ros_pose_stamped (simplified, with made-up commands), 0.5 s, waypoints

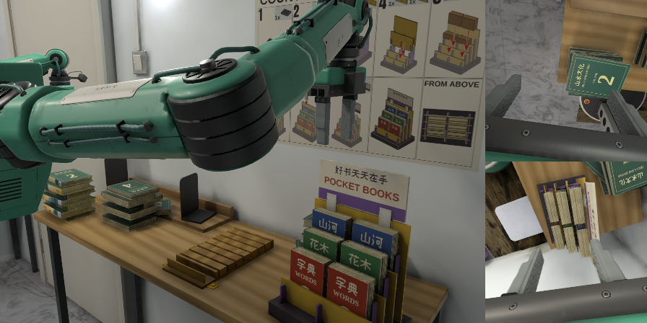R 487 -576 1157, 1 1 -100, 100 -9 1, 60. L 442 490 1096, 1 0 -100, 0 -100 0, 110. Base. Camera -147 -945 1283, 70 67 -24, 69 -73 -1
right_pose: {position: {x: 0.4871, y: -0.5755, z: 1.1572}, orientation: {x: 0.738, y: 0.675, z: 0.006, w: 0.002}}
right_gripper: {position: 0.0601}
left_pose: {position: {x: 0.4421, y: 0.4902, z: 1.0961}, orientation: {x: 1.000, y: 0.000, z: 0.005, w: 0.001}}
left_gripper: {position: 0.1100}
base: {forward: 0.0000, left: 0.0000, turn_left: 0.000}

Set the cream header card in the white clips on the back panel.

right_pose: {position: {x: 0.4473, y: -0.5489, z: 1.1393}, orientation: {x: 0.738, y: 0.675, z: 0.005, w: -0.002}}
left_pose: {position: {x: 0.4421, y: 0.4903, z: 1.0959}, orientation: {x: 1.000, y: 0.000, z: 0.005, w: 0.001}}
